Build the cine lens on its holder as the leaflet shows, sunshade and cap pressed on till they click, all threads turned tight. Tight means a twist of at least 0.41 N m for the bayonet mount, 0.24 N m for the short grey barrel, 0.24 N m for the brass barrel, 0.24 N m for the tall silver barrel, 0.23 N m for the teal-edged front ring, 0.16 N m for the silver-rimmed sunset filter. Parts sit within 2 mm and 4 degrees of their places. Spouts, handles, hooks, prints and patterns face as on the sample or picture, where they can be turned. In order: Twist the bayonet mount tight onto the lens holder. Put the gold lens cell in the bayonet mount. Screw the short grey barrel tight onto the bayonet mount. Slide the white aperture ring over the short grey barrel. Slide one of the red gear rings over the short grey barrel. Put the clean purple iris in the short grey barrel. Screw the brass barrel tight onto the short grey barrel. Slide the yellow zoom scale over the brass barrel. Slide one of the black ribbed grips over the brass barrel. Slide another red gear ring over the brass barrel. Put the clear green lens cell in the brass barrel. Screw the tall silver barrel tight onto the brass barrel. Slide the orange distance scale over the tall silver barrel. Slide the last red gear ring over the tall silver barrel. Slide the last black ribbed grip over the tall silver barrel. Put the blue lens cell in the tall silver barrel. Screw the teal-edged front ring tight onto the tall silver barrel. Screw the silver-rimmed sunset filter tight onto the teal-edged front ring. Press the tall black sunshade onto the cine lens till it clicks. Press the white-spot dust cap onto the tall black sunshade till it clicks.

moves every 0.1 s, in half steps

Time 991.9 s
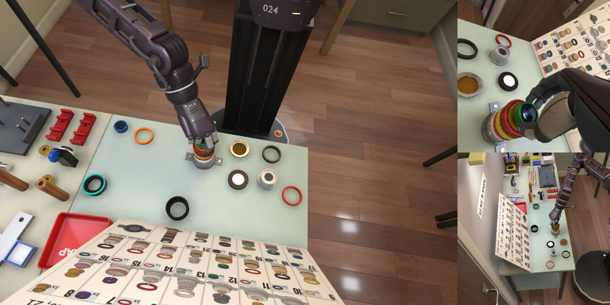C562 R497625323500600500558500419027t513519604i520558605m505558605r492534548l482534544e435558381

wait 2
R502502500
R502504500
R502508500
R504508502
R504508502
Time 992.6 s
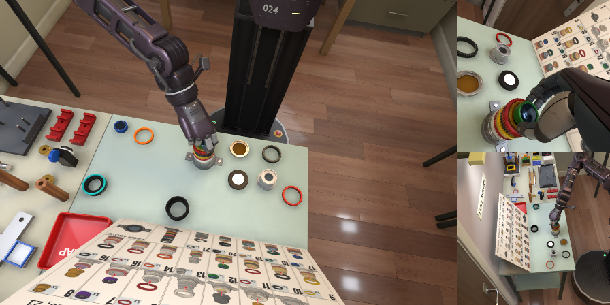C562 R497626323500600500558500419027t513519604i520559605m505558605r492534548l482534544e435559380

R502508502
hold
R502502500
hold
hold
hold
